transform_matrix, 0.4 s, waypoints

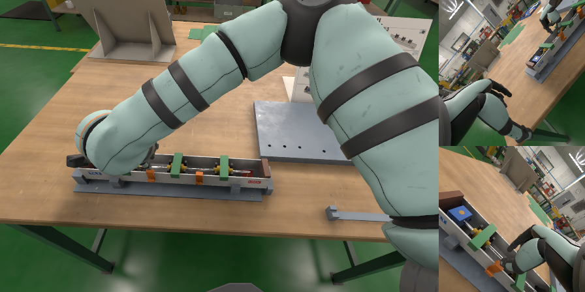R 463 25 66, 0 0 -100, 94 -34 0, 8, tips 13 25 104, 13 54 106, 6 36 60. L 423 338 132, 0 0 -100, -91 42 0, 48, tips 13 2 104, 12 -80 105, 5 -36 62. Base. Head -18 42. Camera 148 -24 463, 60 -23 -76, -30 -95 5
right matrix: 0.343 0.939 -0.004 0.463 0.939 -0.343 0.000 0.025 -0.001 -0.003 -1.000 0.066; gripper: 0.008; thumb: 0.013 0.025 0.104; index: 0.013 0.054 0.106; middle: 0.006 0.036 0.060
left matrix: -0.424 -0.906 -0.003 0.423 -0.906 0.424 0.002 0.338 -0.001 0.004 -1.000 0.132; gripper: 0.048; thumb: 0.013 0.002 0.104; index: 0.012 -0.080 0.105; middle: 0.005 -0.036 0.062
base: 0.000 0.000 0.000
head: -0.313 0.729

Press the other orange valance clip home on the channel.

right matrix: 0.344 0.939 -0.001 0.462 0.939 -0.344 0.000 0.026 0.000 -0.001 -1.000 0.056; middle: 0.006 0.037 0.062
left matrix: -0.424 -0.906 -0.003 0.422 -0.906 0.424 0.003 0.339 -0.001 0.004 -1.000 0.132; gripper: 0.047; index: 0.013 -0.080 0.104; middle: 0.005 -0.036 0.061
